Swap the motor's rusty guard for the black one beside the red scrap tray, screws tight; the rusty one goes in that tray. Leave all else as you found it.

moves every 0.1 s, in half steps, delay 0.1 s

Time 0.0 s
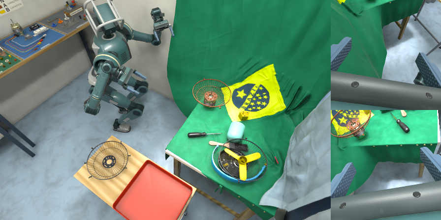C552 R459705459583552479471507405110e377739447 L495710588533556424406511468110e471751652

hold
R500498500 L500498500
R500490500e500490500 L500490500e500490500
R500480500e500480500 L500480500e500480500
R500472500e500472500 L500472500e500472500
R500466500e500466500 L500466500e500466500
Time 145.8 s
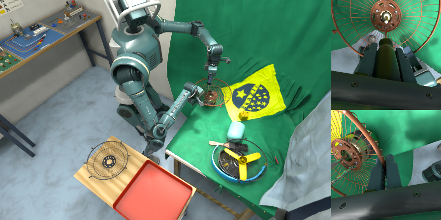C552 R549746460536589529431546445005e482717388 L563717478500600500494500400029e545671551

L498506499499380502500
L498506499500380500500e493526496
L498506499500384500500
L500504500499392502500
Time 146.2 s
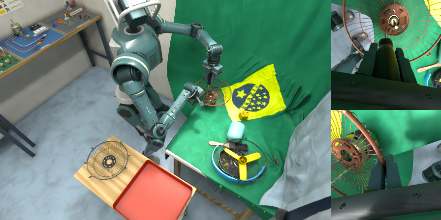C552 R549746460536589529431546445005e482716388 L563717478500600500574500433029e545675550

L500504500499410502500
L500502500499448502500
L500502500500482500500
hold
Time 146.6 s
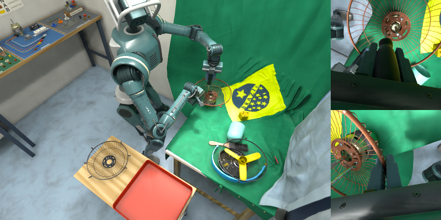C552 R549746460536589529431546445005e482716388 L563717479500600500598500479029e544678549

hold
hold
L500496500498536499500
L500490500498576499500e508470509
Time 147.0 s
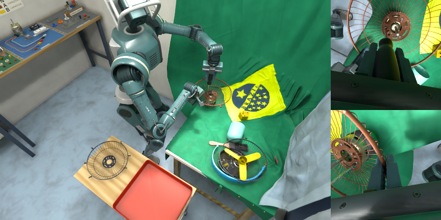C552 R549746460536589529431546445005e482716388 L563717479500600500597500476029e544678549

L500490500500600500500e510458508
L500496500500610500500e507470504
L500498500498616499500
L500498500499618497500
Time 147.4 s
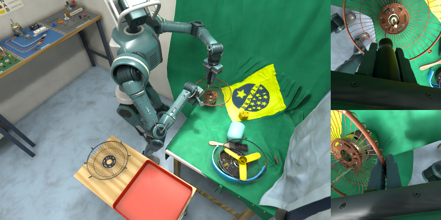C552 R549746460536589529431546445005e482717388 L563716478499600500553500415029e545671551

L500498500501618498500
L498500499500618500500
L499500497498618499500
L500500500499620497500
